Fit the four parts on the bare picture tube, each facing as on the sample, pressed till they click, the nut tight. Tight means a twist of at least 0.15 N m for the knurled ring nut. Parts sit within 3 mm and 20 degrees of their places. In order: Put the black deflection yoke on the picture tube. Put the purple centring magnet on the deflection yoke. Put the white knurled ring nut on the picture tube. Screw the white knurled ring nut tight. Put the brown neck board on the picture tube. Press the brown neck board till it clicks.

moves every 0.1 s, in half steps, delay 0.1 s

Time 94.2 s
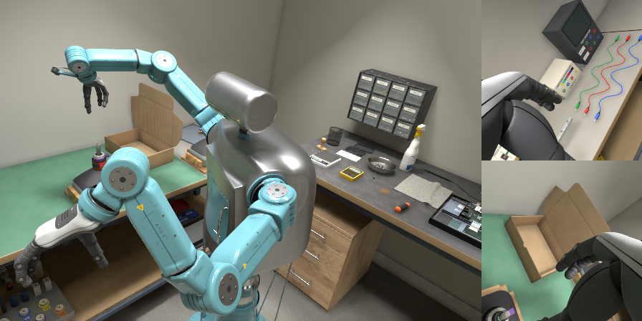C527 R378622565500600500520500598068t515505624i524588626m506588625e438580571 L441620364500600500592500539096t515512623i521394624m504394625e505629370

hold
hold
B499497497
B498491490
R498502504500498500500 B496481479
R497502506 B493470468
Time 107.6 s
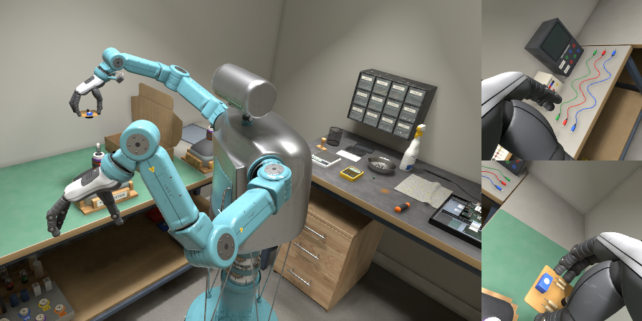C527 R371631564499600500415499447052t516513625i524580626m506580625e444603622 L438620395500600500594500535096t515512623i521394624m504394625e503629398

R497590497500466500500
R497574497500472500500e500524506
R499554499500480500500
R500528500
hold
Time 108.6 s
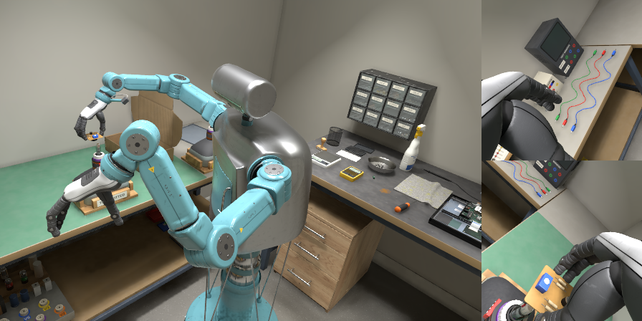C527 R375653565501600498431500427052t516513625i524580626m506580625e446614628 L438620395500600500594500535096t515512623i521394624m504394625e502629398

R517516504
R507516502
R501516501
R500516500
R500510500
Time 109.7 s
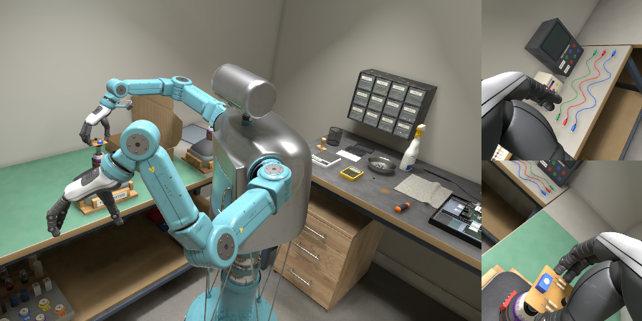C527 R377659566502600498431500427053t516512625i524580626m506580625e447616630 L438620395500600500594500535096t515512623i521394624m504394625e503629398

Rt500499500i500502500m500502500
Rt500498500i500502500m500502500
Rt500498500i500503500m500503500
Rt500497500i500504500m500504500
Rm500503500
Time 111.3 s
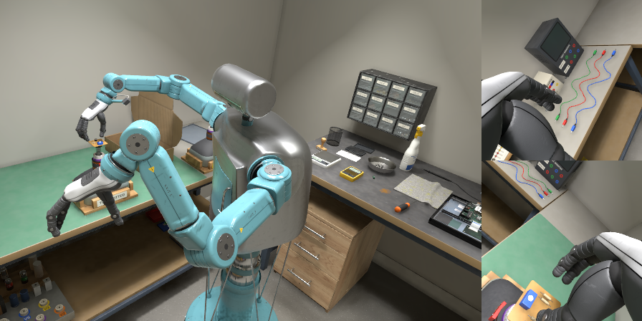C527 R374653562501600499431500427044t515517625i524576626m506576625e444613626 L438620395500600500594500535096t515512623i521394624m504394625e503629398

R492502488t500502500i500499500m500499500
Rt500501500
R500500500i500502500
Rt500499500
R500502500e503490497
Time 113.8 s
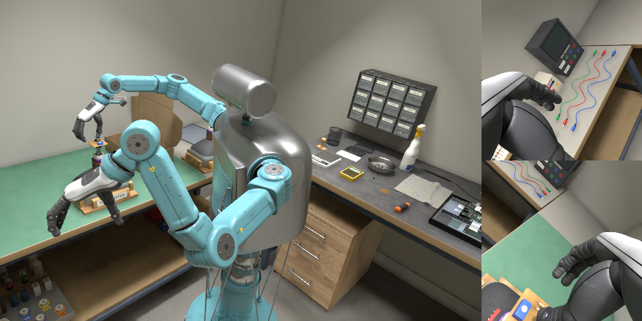C527 R373653560500600500431500427041t516519625i524575625m506575625e443613624 L438620395500600500594500535096t515512623i521394624m504394625e502629398

Rt499499500
R501498499t499497500i500502500m500502500
R503482500t500491500i500508500m500508500
R508466500t500487500i500513500m500513500
R525460501t500483500i500517500m500516500
R542464502t500482500i500517500m500517500
R552470503t500482498i500515500m500518500e526494525
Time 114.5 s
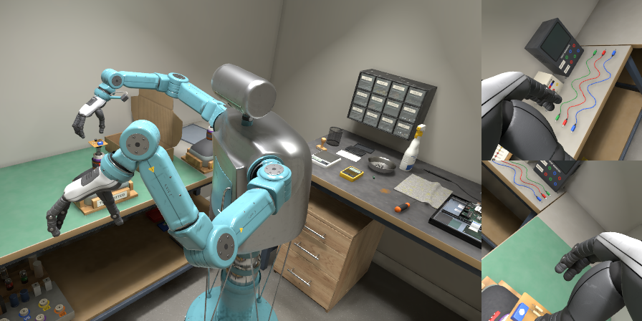C527 R375647560500600499431500427066t515507625i524587625m506587626e444611625 L438620395500600500594500535096t515512623i521394624m504394625e502629398

R555478504t500487498i500510500m500514500e526496525
R557482502i500507498e527496524
R557482502i500503499e527500524
R557480502e520508519
R557478502e522504518
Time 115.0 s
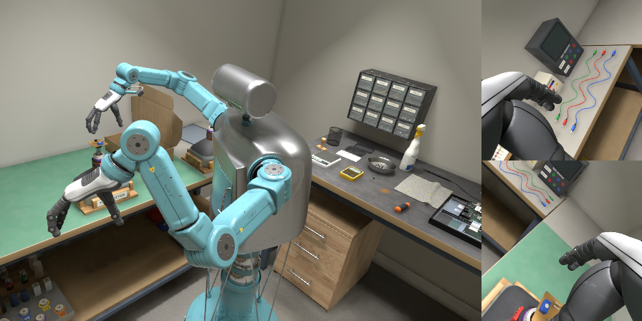C527 R391640561500600499431499427096t515488623i524603625m507606626e453611633 L438620394500600500594500535096t515512623i521394624m504394625e502629398

R557482502e522504518
R554482502
R548484502
R541486503
R524492502
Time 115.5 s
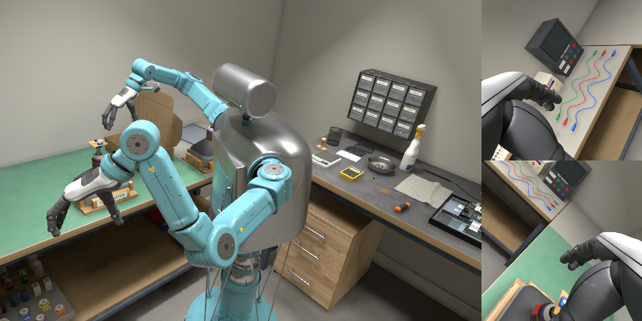C527 R406635562500600499431499427096t515488623i524605625m507607626e458613638 L438620395500600500594500535096t515512623i521394624m504394625e503629398

R507496499
hold
hold
hold
hold
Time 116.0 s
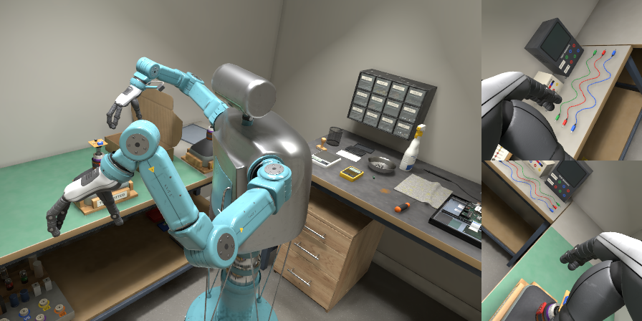C527 R408634562500600499431500427096t515488623i524605625m507607626e458613638 L438620395500600500594500535096t515512623i521394624m504394625e503629398

hold
hold
hold
hold
hold
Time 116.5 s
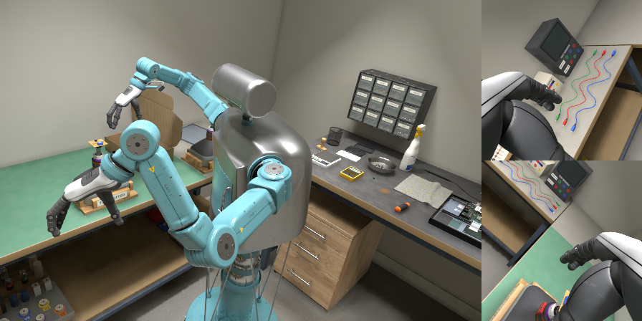C527 R408634562500600499431500427096t515488623i524605625m507607626e458613638 L438620395500600500594500535096t515512623i521394624m504394625e503629398

hold
hold
hold
hold
hold
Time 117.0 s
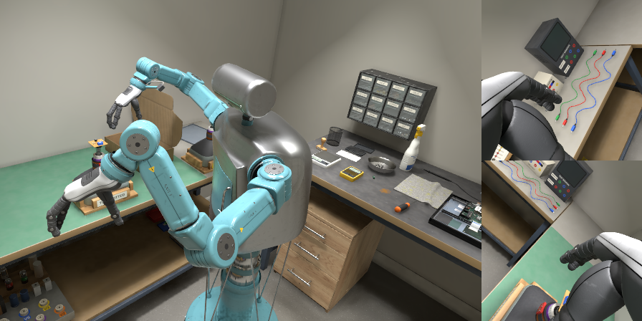C527 R408634562500600499431500427096t515488623i524605625m507607626e458613638 L438620395500600500594500535096t515512623i521394624m504394625e503629398

done
